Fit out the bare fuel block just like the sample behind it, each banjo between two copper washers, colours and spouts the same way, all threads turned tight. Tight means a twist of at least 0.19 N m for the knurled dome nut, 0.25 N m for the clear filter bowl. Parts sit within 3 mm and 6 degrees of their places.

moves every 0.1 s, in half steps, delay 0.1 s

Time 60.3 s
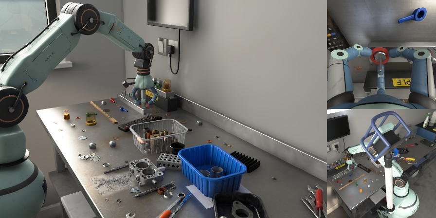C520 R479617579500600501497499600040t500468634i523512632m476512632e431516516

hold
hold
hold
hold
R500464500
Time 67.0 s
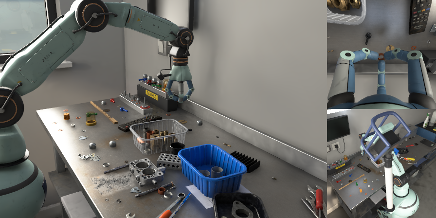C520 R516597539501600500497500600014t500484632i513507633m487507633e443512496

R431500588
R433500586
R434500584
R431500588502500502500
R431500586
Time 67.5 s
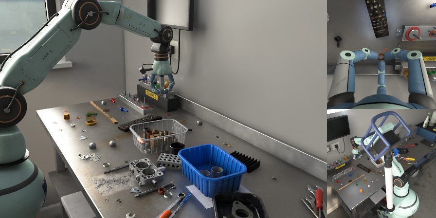C520 R497597563501600500497500600014t500484632i513507633m487507633e435511506

R431502586
R434500584
R433500586
R433500586
R431504586
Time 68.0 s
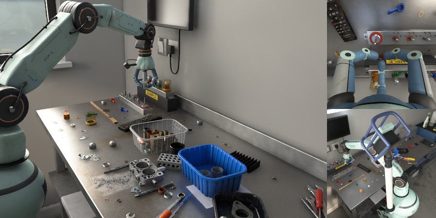C520 R478597587501600500497500600014t500484632i513507633m487507633e428516517

R431510586
R436524582
R441538575
R459550554
R475556532
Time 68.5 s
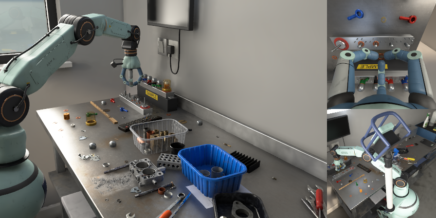C520 R461602609501600500497500600014t500484632i513507633m487507633e422528532

R491536513
hold
hold
hold
hold
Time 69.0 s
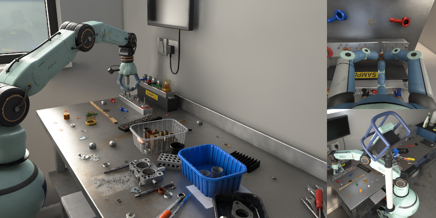C520 R457610613500600500497500600014t500484632i513507633m487507633e421533535

R502504500
R502508502
R502510502
R502510500
R500512500
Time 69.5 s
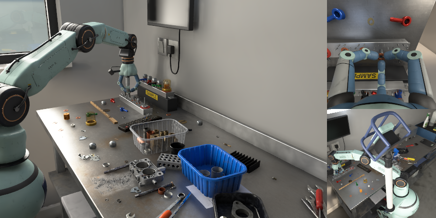C520 R458611614500600500497500600014t500484632i513507633m487507633e421534535

R500512500
R500510500
R500510500
R500510500
R500510500
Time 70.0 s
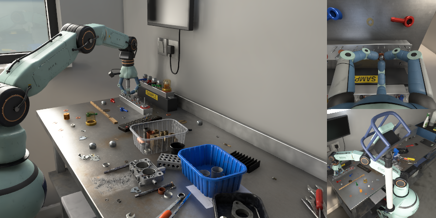C520 R458614614500600500497500600014t500484632i513507633m487507633e422535536

hold
Rt500502499i496499497m503497497
Rt500501500i499500499m501499499
Rt500499500i501501500m499501500
Rt500497500i503502500m497502500
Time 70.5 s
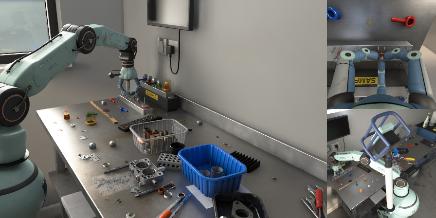C520 R458615614500600500497500600015t500484632i513507632m487507633e422535536

Rt500496500i504502500m496502500
Rt500497500m496502500
Ri502501500
hold
hold
hold
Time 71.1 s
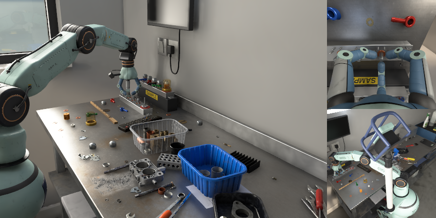C520 R458615614500600500497500600023t500480632i517509632m483510633e422535536

R496468496500502500500t500496500i504503500m496502499
R491436487500504500500m496502499
R477426464500506502500m497502500
R463436442500508502500
R453454427500508500500
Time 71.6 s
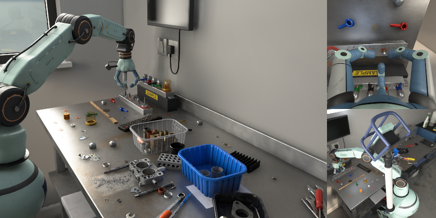C520 R454603608500600501501499600031t500476632i521512632m479511632e420526531

R446470416498508500500
R444486416498508502500
R442494412498508502500
R444500412498508500500
R442500412498508500500
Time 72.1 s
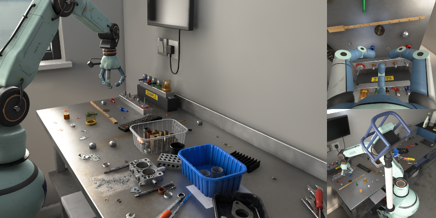C520 R439597585500600501508499600032t500476632i521512632m479512633e412501512

R442500412498508502500
R444500414498508502500
R444500414500508502500
R444500416500508502500
R444500414498508502500
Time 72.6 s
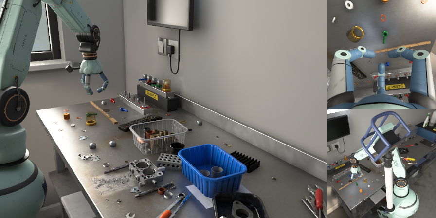C520 R423597561501600501516499599032t500476632i521512632m479512633e403488492

R444502414498508502500
R444504414498508502500
R444512414498508502500
R446526418498508502500
R449544425498508502500
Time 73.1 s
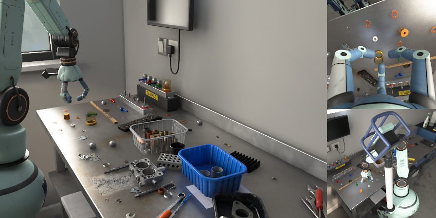C520 R408599537500600501524499597032t500476632i521512632m479512633e396481472

R462566440498508500500
R472580457500508500500
R484568478500506502500
R495536493
hold
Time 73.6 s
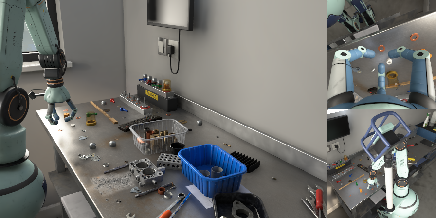C520 R399616525500600500530500595032t500476632i521512632m479512633e396482474

hold
hold
hold
R500500504 B499499500
R501500508 B497497500
R503500514 B495495500
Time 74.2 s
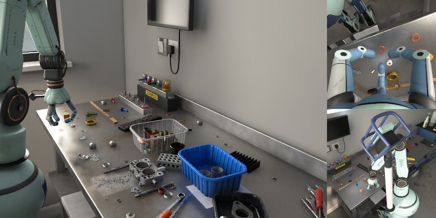C520 R399617525500600500530500595032t500476632i521512632m479512633e397482475

R502500516 B494493500
R502500518 B494492500
R503500514 B495494500
B497497500
R500500504
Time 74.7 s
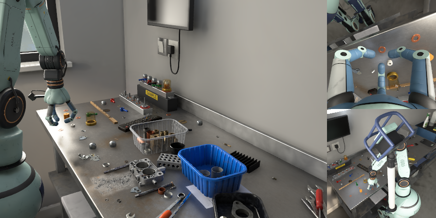C520 R399617524500600500530500595032t500476632i521512632m479512633e397483474

hold
hold
hold
R500502500
R498516498500502500500
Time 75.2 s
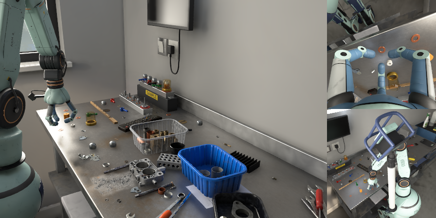C520 R399617525500600500530500595032t500476632i521512632m479512633e396483474

R498530496
R498522496
R500508498
hold
hold
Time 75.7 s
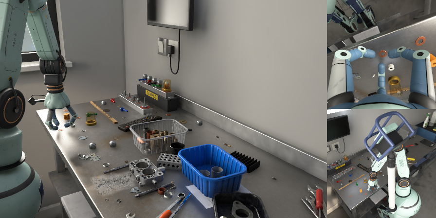C520 R399621524500600500531500595032t500476632i521512632m479512633e397484478

R500518504
R501532506
R502524504
hold
Ri500500501
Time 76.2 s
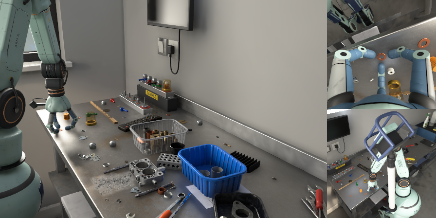C520 R399625525500600500531500595031t500477631i521512631m480511631e398486483

Rt500499502
Rt500504502i497498502m503499502
R500504500i497498501m503499501
R500502500t500504501i496498501m503498501
Rt500503500i496498500m504498500
R500502500t500503500i496498500m504498500
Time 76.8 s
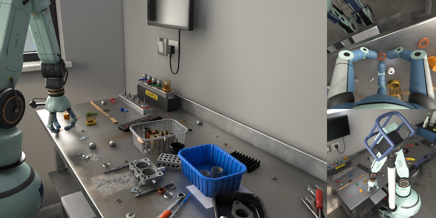C520 R399624525500600500531500595023t500481632i518510632m483510632e398485483

Ri496498500m504498500
Rt500503501i496498501m504498501
Rt500503501i496498501m504498501
Rt500501501i499499501m501499501
R498502500t500500499i498499498m502499498
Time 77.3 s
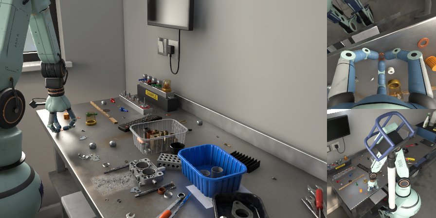C520 R399624525500600500531500595015t500484633i513508633m487508633e398485482

R498502500t500502497i495497496m504497496
hold
Ri496498497
Rm505498497
hold
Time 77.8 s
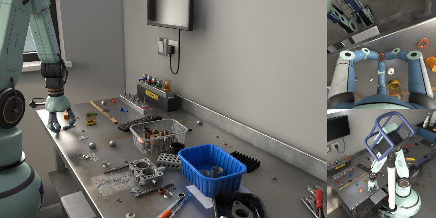C520 R399624525500600500531500595015t500484632i513507632m487507632e398485482

R500498500
R500492500
R500482500
R500464500
R502446502
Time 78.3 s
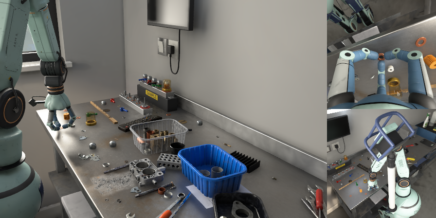C520 R399621525500600500531500595015t500484632i513507632m487507632e398485480

R501424506
R503408514
R507414535
R509432555
R512462565
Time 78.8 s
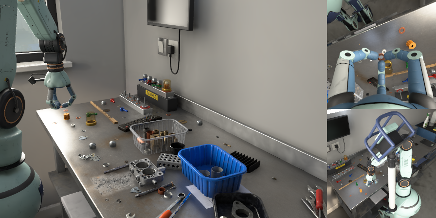C520 R400600530500600501531499595015t500484632i513507632m487507632e394481464

R512488563
R506500537
hold
R500500500
hold
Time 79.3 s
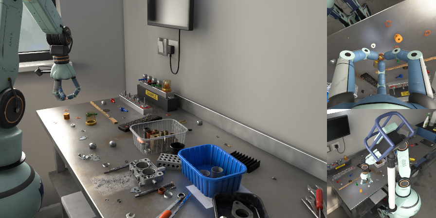C520 R402597540500600500531500595015t500484632i513507632m487507632e395482471

hold
B500505500
B500513500
B500521500
B500526500
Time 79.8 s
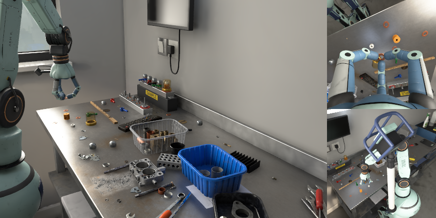C520 R400597543500600500531500595015t500484632i513507632m487507632e394482473

B499528500
B499528500
B500524500
B500517500
B500509500
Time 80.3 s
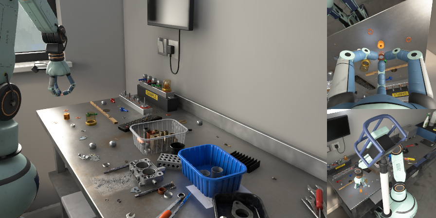C520 R392597556500600500531500595015t500484632i513507632m487507632e386482485

hold
hold
hold
hold
hold
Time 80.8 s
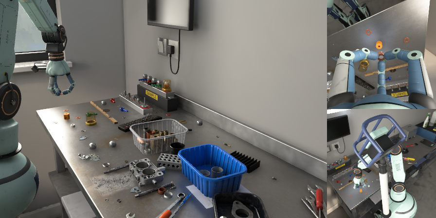C520 R392597557500600500531500595015t500484632i513507632m487507632e385482487

hold
hold
R505500507
R513500515500498500500
R525500529500496500500t500502500
R538500544500494500500
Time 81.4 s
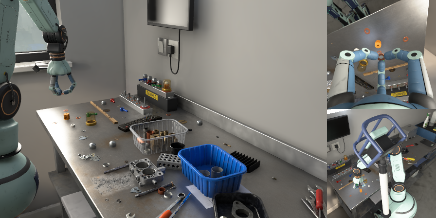C520 R393597558500600500530500595015t500484632i513507632m487507632e385482489

R553500559500492500500
R563500572500490500500
R567500577500488498500
R569500577500488498500
R569500577502490498500
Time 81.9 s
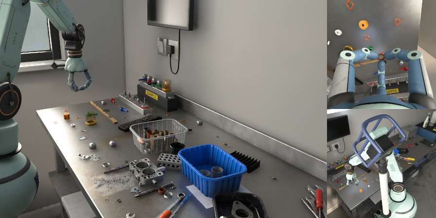C520 R408597575499600499522501597015t500483633i513507632m487507632e391488503

R565500575502490498500
R565500577502490498500
R567500579502488498500
R567500577500488498500
R569502577500490498500
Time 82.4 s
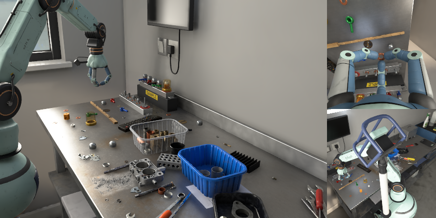C520 R426597596499600500512500599015t500483633i513507632m487507632e399499521

R567506577502490498500t500503497m503498497
R565510575502490498500
R563522572502490500500
R560536568502490500500
R542548548502490498500
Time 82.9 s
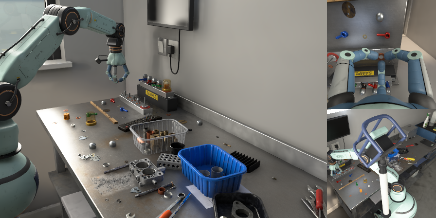C520 R445600617499600500502500600015t500483632i513508632m487507632e409522540

R522552526500492498500
R509532511
R504512504502500498500
hold
hold
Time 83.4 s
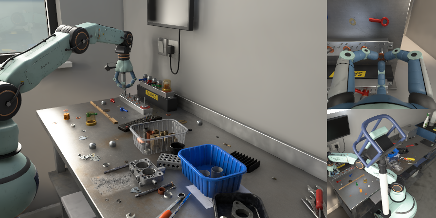C520 R451609624500600500497500600015t500483632i513508632m487507632e412537547

hold
R498504500
R500508500
R500508502
R500510502
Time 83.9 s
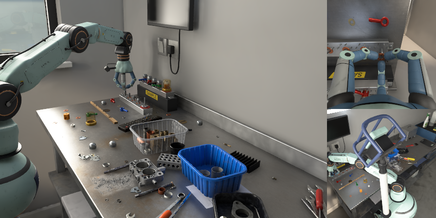C520 R451610624500600500497500600015t500483632i513508632m487507632e412536547

R500510500
R500510500
R500510500i496497497m503498499
R500510500
R500510500
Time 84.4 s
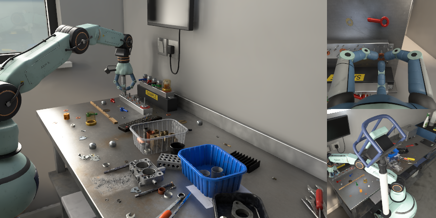C520 R451613624500600500497500600015t500483632i513508632m487507632e413537547

R500510500
R500508500
R500508500
R500506500
Rt500502499i497498498m503498498
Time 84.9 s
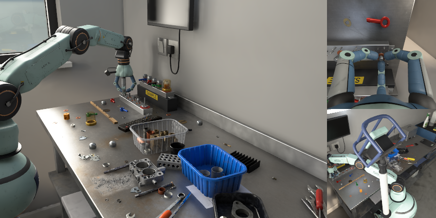C520 R451615624500600500497500600015t500483632i513507632m487507633e413538547

Rt500501500i499499500m501499500
Rt500499500i501501500m499501500
Rt500497500i503502500m497502500
Rt500496500
Rt500498500i503502500m497502500
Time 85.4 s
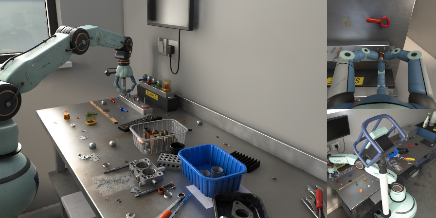C520 R451615624500600500497500600017t500483632i514508632m486508633e413538547

hold
hold
hold
hold
R494470497
R482442494
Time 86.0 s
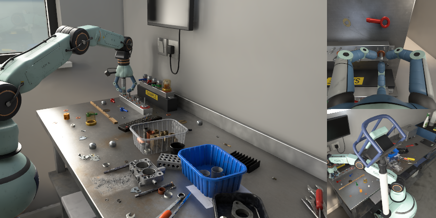C520 R451615624500600500497500600023t500480632i517510632m483510633e413538547

R451450485
R422470478
R420486476
R438496480
R467500489
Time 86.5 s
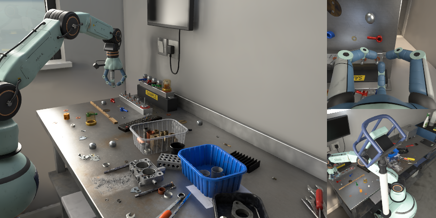C520 R436605620501600501497499600023t500480632i517510632m483510633e405521541

hold
hold
hold
Rt500499501i501500501
Rt500492507i507504507m493504506
